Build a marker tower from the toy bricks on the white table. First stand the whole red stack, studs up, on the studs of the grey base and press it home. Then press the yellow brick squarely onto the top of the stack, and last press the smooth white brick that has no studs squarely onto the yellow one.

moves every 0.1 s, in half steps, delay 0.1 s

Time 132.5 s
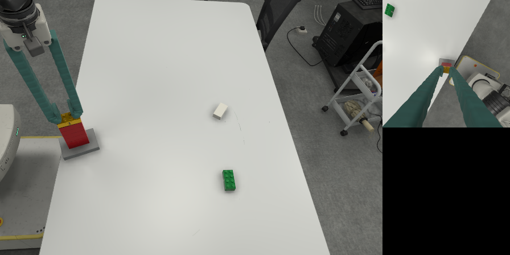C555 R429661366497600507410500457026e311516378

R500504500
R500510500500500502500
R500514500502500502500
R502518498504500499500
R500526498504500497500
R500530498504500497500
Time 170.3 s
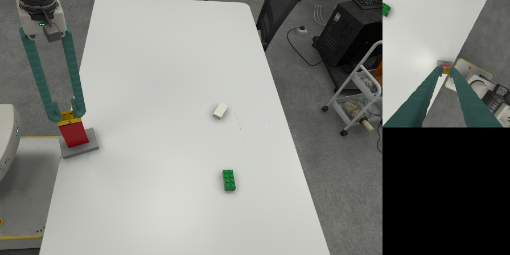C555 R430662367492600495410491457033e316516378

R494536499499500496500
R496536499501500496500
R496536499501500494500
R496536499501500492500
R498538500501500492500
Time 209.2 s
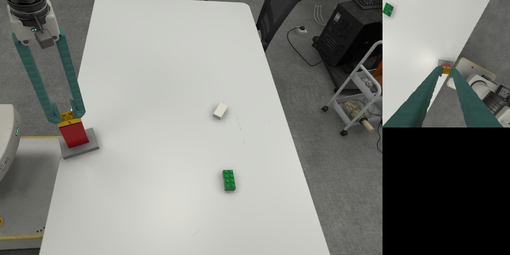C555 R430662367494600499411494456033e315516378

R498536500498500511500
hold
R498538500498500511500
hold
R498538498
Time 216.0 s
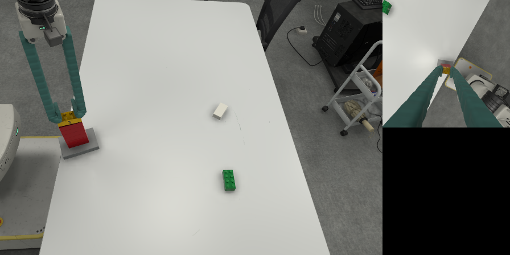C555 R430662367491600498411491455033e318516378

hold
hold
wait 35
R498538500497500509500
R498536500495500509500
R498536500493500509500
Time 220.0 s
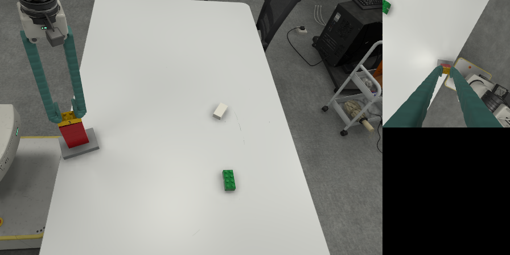C555 R430662367490599497411489455033e319516378

R498536500495500509500
R498536500496500511500
R498536500
hold
hold
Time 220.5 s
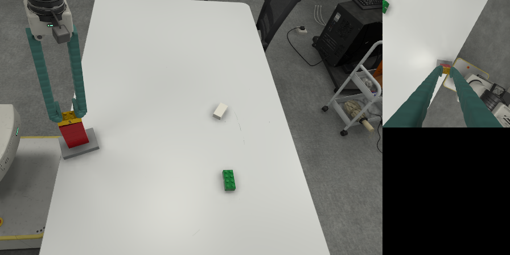C555 R430661367488599495412487455033e321516378

hold
hold
hold
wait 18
R498538498499500508500
hold
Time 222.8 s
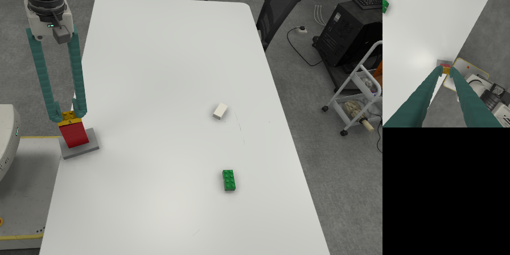C555 R430661367488599495412487455033e322516378

hold
hold
hold
hold
hold
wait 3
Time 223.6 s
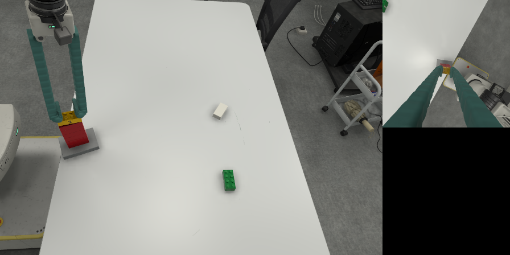C555 R430661367487599496412486455033e323516378

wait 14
R496538499500500500500
R493538497503500495500
R491536497505500491500
R493536497506500489500
R493536497506500487500
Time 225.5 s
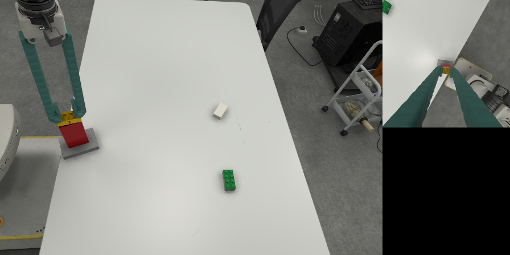C555 R430662367493600499411493455033e315516378

R494536499508500487500
R496536499506500489500
hold
hold
hold
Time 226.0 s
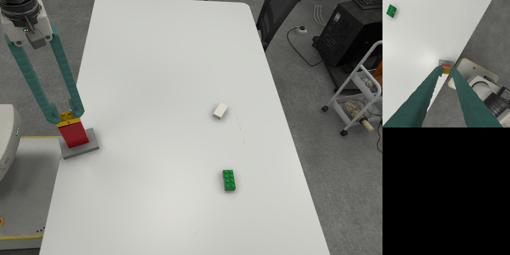C555 R429661367498600501411499455033e310516378

hold
hold
hold
hold
hold
hold
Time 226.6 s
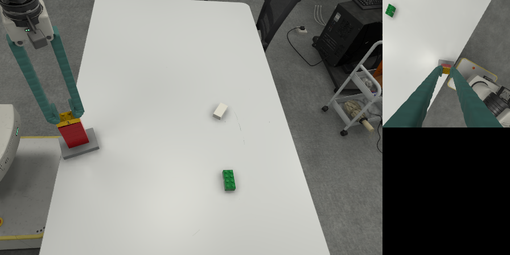C555 R429661367497600501411498455033e311516378

hold
hold
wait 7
R498536500507500493500
R500536498513500492500
R500536498515500492500
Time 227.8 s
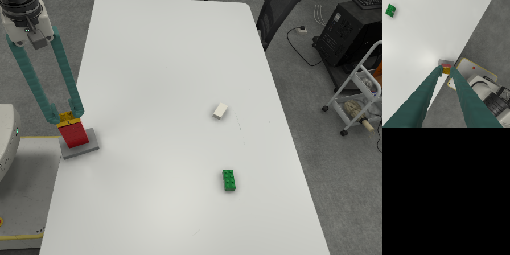C555 R429661366497600503411499454033e311516378

R500536498515500492500
hold
hold
hold
R498536502498500490500
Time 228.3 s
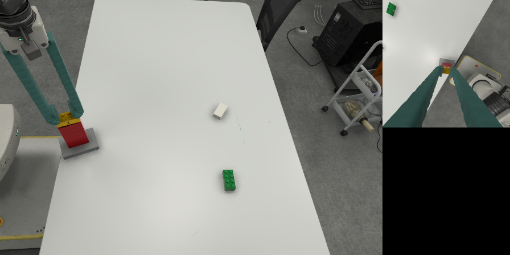C555 R429661366498600508411502455032e311516378

R499536504494500489500
R497536507492500487500
R497536507492500487500
R497536507492500487500
R497536507494500489500
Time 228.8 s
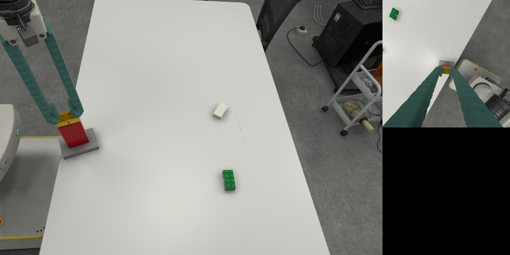C555 R429661367503600498411502455033e303516379

R497536505498500490500
hold
hold
R500538502504500497500
R502538502503500504500
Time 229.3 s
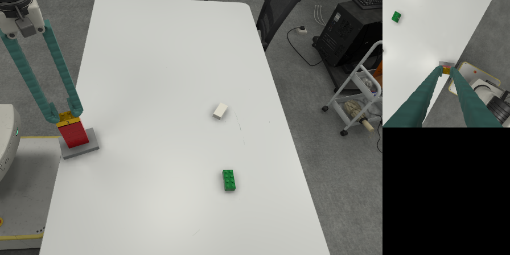C555 R428661367504600495411501455033e303516379

R504538501503500506500
R502538500503500506500
R502538500503500508500
R502538500502500510500
R500536498
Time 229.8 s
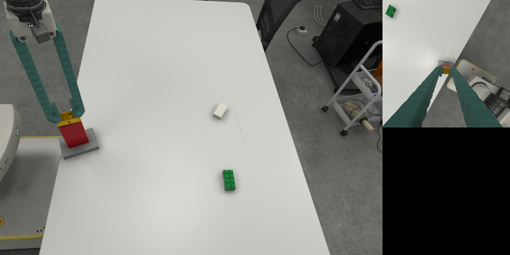C555 R429662367495600498411495454033e314516378

hold
hold
R498536498496500503500
hold
hold
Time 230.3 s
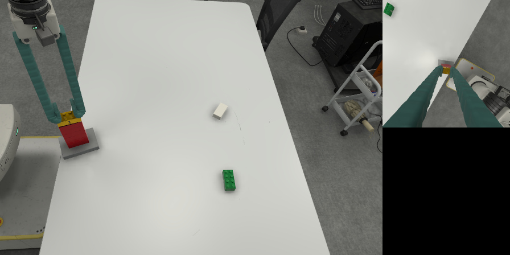C555 R430662367495600498411495455033e314516378

hold
hold
hold
hold
hold
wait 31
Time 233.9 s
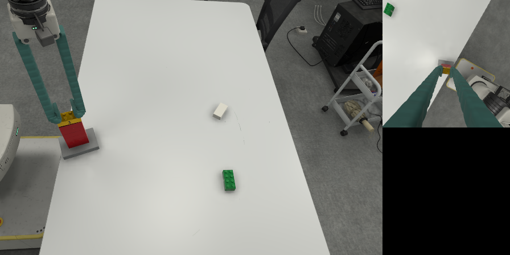C555 R430662367495600499411495454033e313516378

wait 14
R496536501496500499500
R496536501497500494500
R494536501496500490500
R496536501496500490500
R496536501498500488500
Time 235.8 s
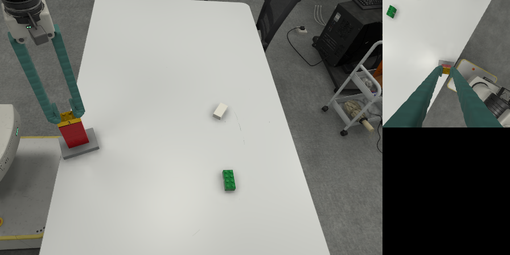C555 R429662367499600498411499455033e307516379

R496536501500500488500
R496536503500500488500
hold
hold
hold
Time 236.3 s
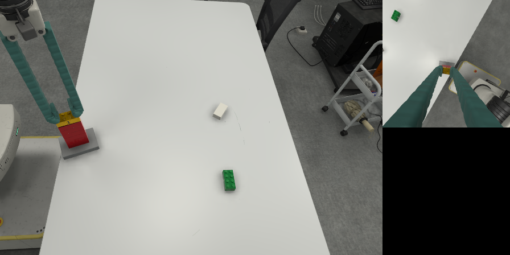C555 R428662367503600497411502454033e303516379

hold
hold
hold
hold
hold
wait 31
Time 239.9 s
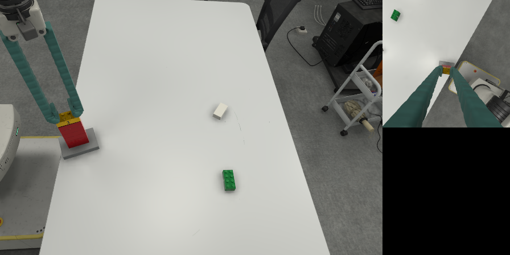C555 R428662367503600497411501454033e303516379

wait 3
R502536502502500500500
R502536502501502506500
R504536501501502508500
R504534501499502508500
R504534499498502512500
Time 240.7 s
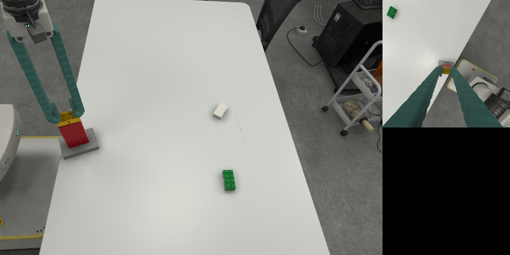C555 R429662367498600498411497455033e311516378

R504534499499502516500
R502534500497504517500
R502534500497504517500
R498534500496502513500
R498534498
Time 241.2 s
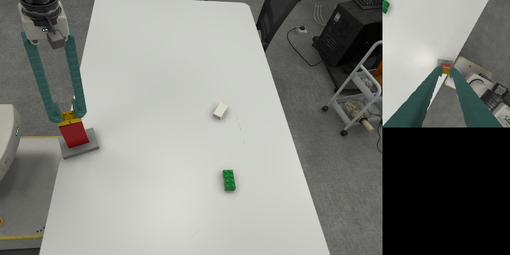C555 R430661367488599500411489456032e322516377

hold
hold
hold
hold
hold
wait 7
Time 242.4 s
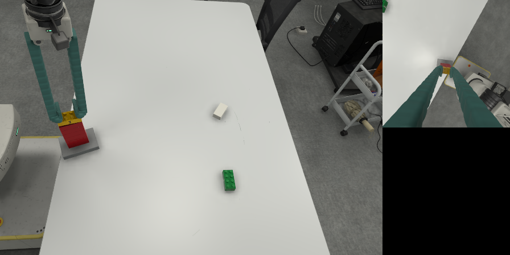C555 R430661367487599499411488456032e322516377

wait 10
R496532501497502507500
R496532501495504509500
hold
hold
R496532499
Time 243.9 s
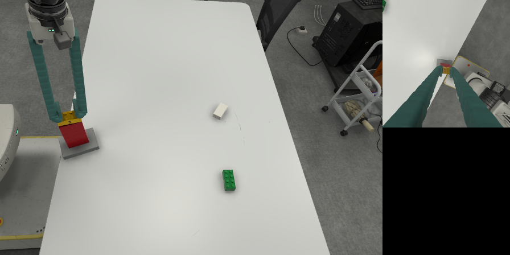C555 R431661367486599499411487457032e324517377

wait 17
R496532499497502507500
hold
hold
R496532499497502507500
hold
hold
hold
hold
hold
hold
hold
hold
hold
hold
hold
hold
hold
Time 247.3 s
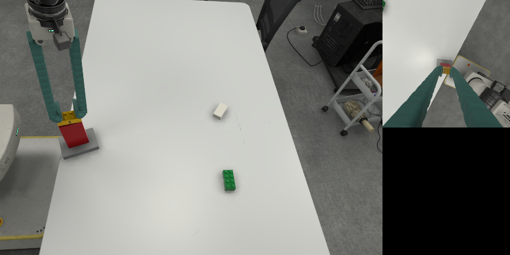C555 R430661367486599499410487457032e324517377

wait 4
R494532499500502500500
R493532497503502493500
R491534497506502489500
R491534497506502489500
R491536497508502487500
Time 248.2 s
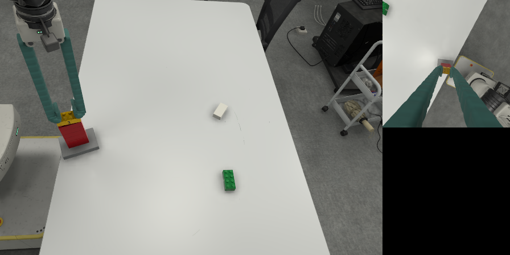C555 R430661367492600503410494458032e317516378

R491536497508500485500
R494538499506500487500
hold
hold
hold
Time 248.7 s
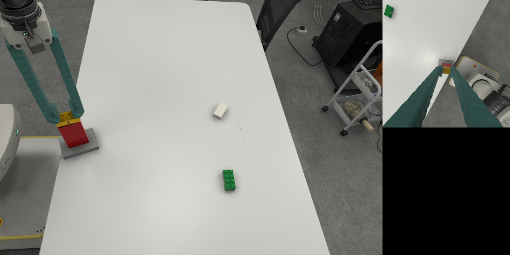C555 R429661366497600504410499457032e311516378

hold
hold
hold
hold
hold
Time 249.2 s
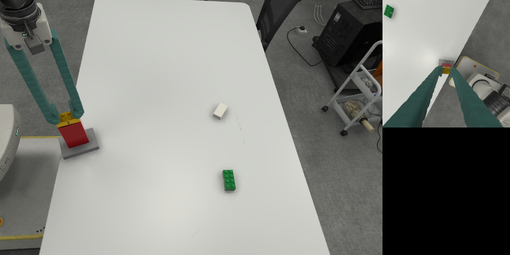C555 R429662366497600504410500457032e311516378

hold
hold
hold
hold
hold
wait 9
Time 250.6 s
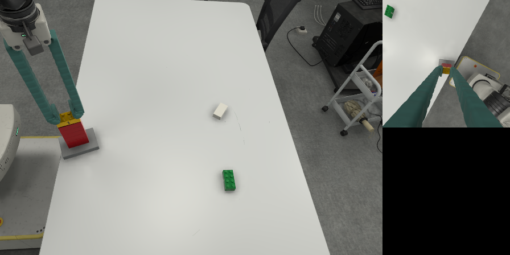C555 R429662366498600505410500457032e310516378

R500534500506500501500
R500534498507500505500
R502534498507500509500
R502534498507500509500
hold
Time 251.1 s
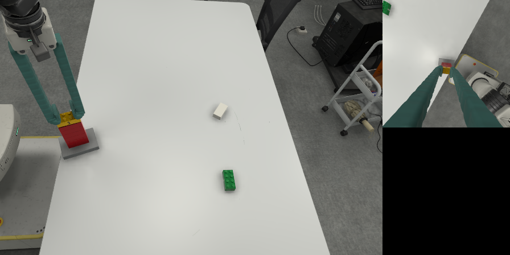C555 R430662366492599510410497457032e318516377

hold
hold
hold
hold
hold
hold
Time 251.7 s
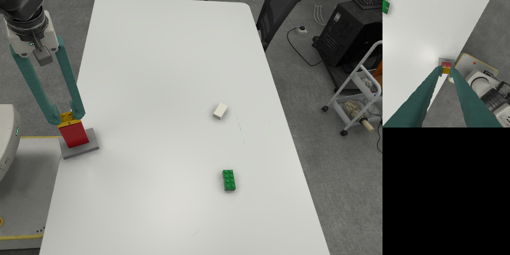C555 R430662366492599510410497457032e318516377

hold
hold
hold
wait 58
R498532498503500506500
R500532498503500508500
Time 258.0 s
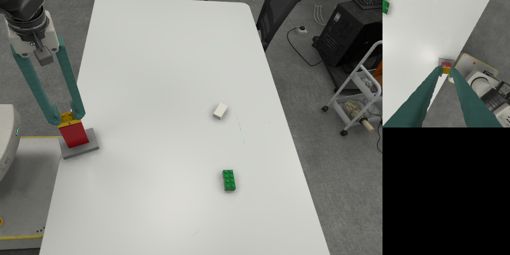C555 R430662366492599510410497457032e319516377

R499532496504500510500
R501532496504500510500
hold
hold
hold
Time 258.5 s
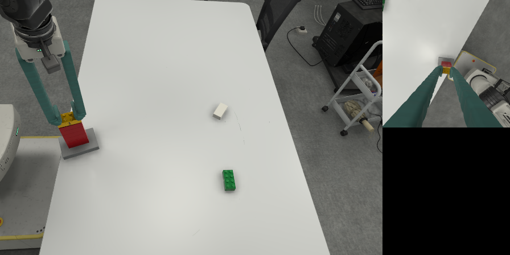C555 R430662366488598514410495457032e324517376

R498532498
hold
hold
hold
hold
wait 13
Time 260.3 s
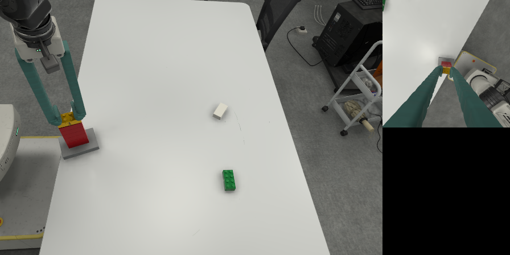C555 R430662366488598513410495457032e323517376

hold
R498532498
R498532500495500505500
R498532502489500506500
R497532505483500507500
R497532505483500509500
R497532507483502509500
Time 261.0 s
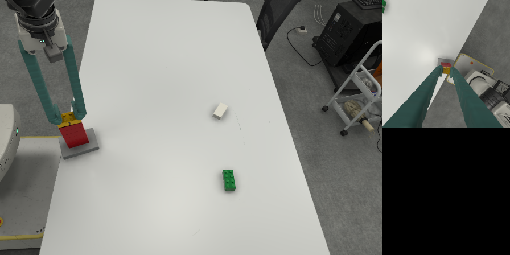C555 R430662366488599504410491457033e322516377

R497532507483502509500
R497534505487502508500
R496534503493502507500
hold
hold
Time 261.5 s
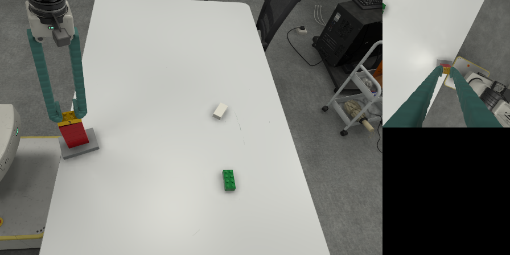C555 R431661367487599497410487459032e323516378

hold
hold
hold
hold
hold
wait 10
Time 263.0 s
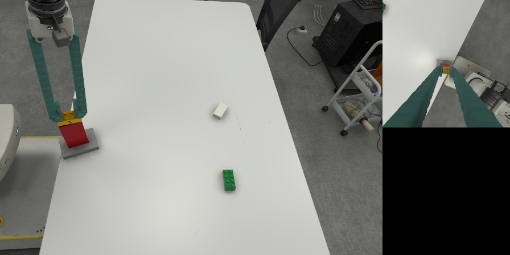C555 R431661367487599497410487459032e323516378

hold
hold
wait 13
R496534501497504507500
R494536501
hold
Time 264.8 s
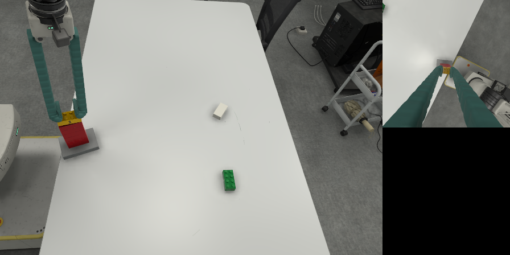C555 R430661367486599497409486460032e323516378

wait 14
R496536499497502507500
hold
hold
hold
hold
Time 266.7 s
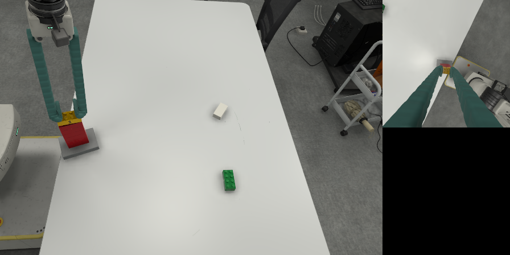C555 R430661367487599497409487460032e323516378

hold
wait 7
R496536501495500505500
R496538501493498505500
R496538501493498505500
hold
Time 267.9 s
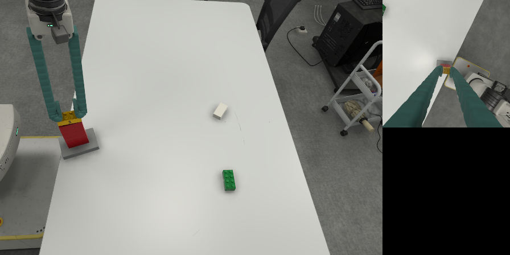C555 R430661368487599494409486460032e322516378

hold
hold
hold
hold
hold
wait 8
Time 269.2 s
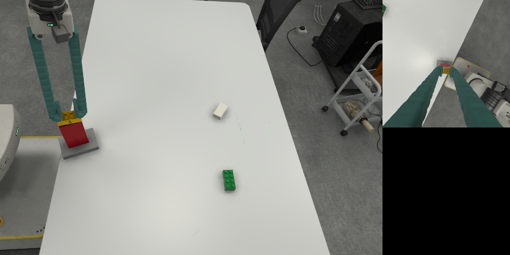C555 R430661368488599495409486460032e322516378

hold
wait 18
R496538499499498506500
hold
hold
hold
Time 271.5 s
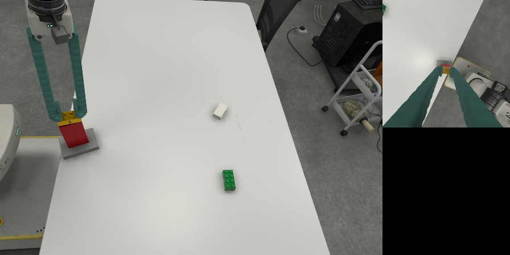C555 R430661368488599495409487460032e322516378

hold
hold
hold
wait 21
R494536499500500502500
R493534497503500495500
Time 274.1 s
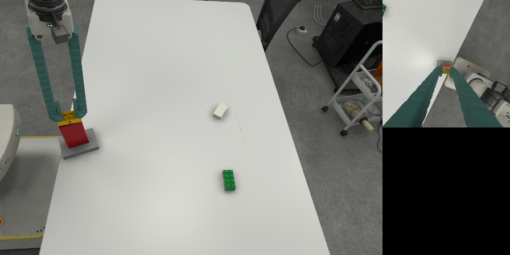C555 R430662368488599496409488460032e321516378

R491534497505500491500
R491532497504500489500
R493532497506500487500
R493530497506500487500
R494530499504500489500
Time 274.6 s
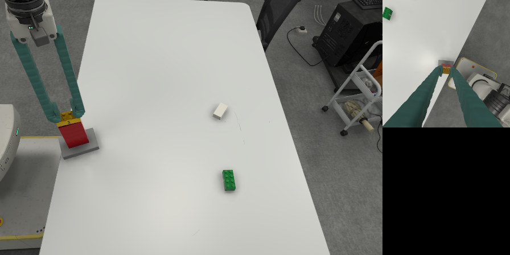C555 R429661367498600500409498459032e310516378

hold
R496532499
hold
hold
hold
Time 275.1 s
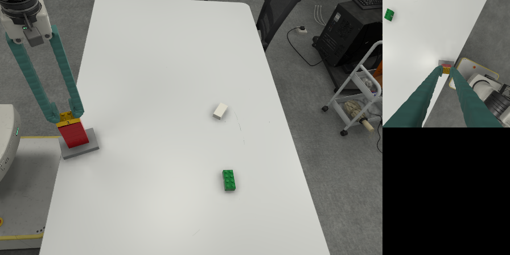C555 R429661367498600500409498459032e309516378

hold
hold
hold
hold
hold
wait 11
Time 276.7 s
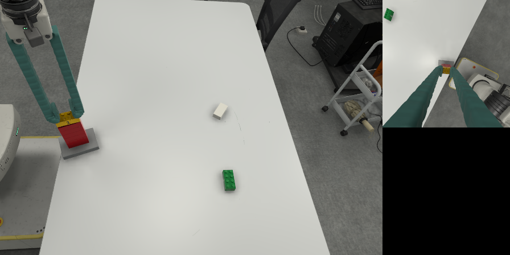C555 R429661367498600500409498459033e309516378

hold
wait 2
R498530500505500493500
R498532500507500491500
R496532501506500489500
R496532501504500489500
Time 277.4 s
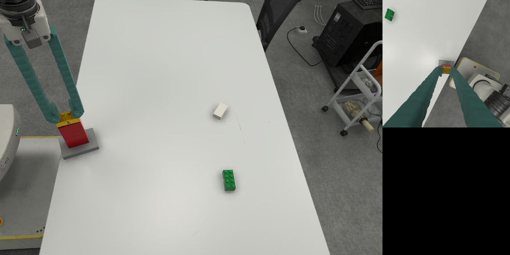C555 R429661367500600502409501459032e307516379

hold
hold
hold
hold
hold
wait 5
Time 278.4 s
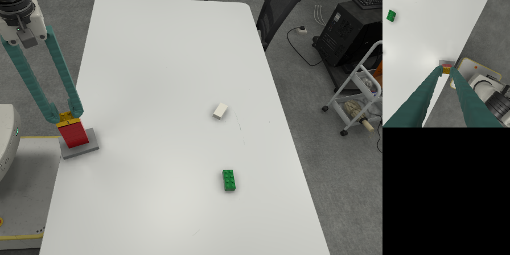C555 R429661367501600501409501459032e306516379

hold
hold
hold
hold
hold
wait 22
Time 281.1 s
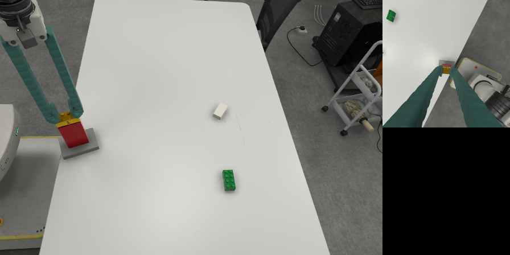C555 R428662367501600502409502459032e306516379

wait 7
R498530500503500493500
hold
hold
hold
hold
hold
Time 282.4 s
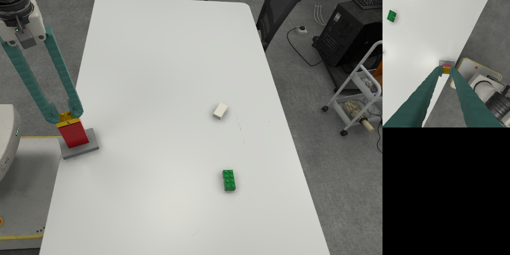C555 R428662367502600502409502459032e305516379

R500530502
hold
hold
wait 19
R500532500502500498500
R500536502500500500500
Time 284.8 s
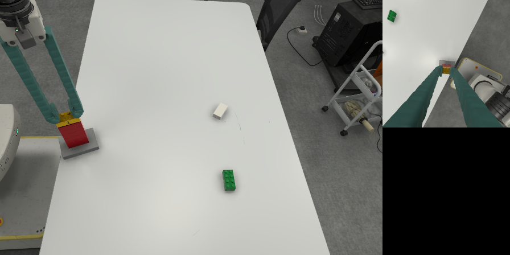C555 R429662367501600502409502459032e306516379

R500538502498500502500
R498538502498500502500
R498538500
R498538500500500500500
hold
